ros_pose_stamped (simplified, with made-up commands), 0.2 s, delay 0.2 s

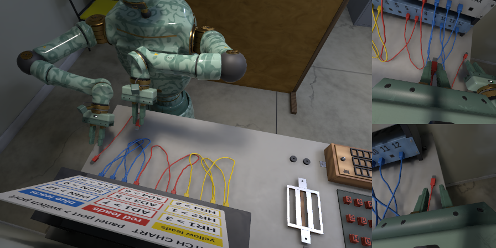R 559 -120 56, 76 -1 -65, -3 -100 -1, 27. L 502 64 174, 58 -1 -81, -2 -100 0, 14. Base. Camera 906 339 805, -55 -13 -82, -21 98 -2
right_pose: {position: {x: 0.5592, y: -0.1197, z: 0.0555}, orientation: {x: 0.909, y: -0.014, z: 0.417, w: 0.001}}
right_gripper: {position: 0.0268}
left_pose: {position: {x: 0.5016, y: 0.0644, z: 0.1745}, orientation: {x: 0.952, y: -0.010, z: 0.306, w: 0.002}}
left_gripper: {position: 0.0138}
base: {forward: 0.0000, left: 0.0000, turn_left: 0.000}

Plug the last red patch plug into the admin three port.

right_pose: {position: {x: 0.5627, y: -0.1186, z: 0.0529}, orientation: {x: 0.907, y: -0.030, z: 0.421, w: 0.008}}
left_pose: {position: {x: 0.5023, y: 0.0644, z: 0.1739}, orientation: {x: 0.952, y: -0.010, z: 0.305, w: 0.002}}
left_gripper: {position: 0.0000}
base: {forward: 0.0001, left: -0.0001, turn_left: 0.000}
